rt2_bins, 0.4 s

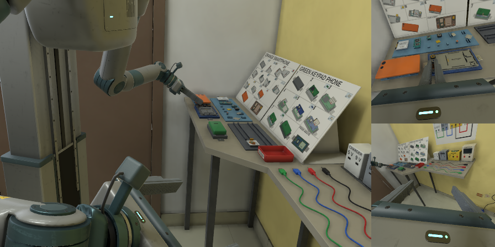R 407 -354 165, 41 85 -34, 77 -52 -36, 128. L 185 774 37, 76 29 -58, 35 -94 -1, 9. Base. Camera 478 -790 470, -21 92 -33, 97 24 4

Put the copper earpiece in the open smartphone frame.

0 128 128 128 128 128 128 0 128 128 126 128 128 128 227 128 128 128
